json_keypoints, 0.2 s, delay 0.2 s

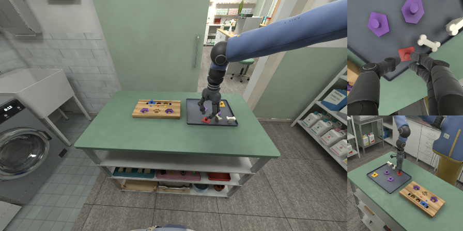R 720 -174 64, 0 0 -100, -69 -72 0, 20, tips 0 -22 177, 15 21 179, -15 21 178. Base. Camera 140 0 557, 74 4 -67, 6 -100 0
{"arm": {"points": [719.8, -174.4, 184.1, 734.0, -159.3, 64.2, 706.0, -188.4, 64.0], "thumb": [0.0, -21.9, 176.8], "index": [15.2, 21.0, 178.6], "middle": [-15.2, 21.0, 178.1]}, "base": [0.0, 0.0, 0.000]}

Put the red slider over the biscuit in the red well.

{"arm": {"points": [718.6, -177.1, 169.1, 734.5, -160.3, 49.2, 703.0, -192.9, 49.0], "thumb": [0.0, -24.9, 176.8], "index": [15.2, 23.0, 178.6], "middle": [-15.2, 23.0, 178.1]}}
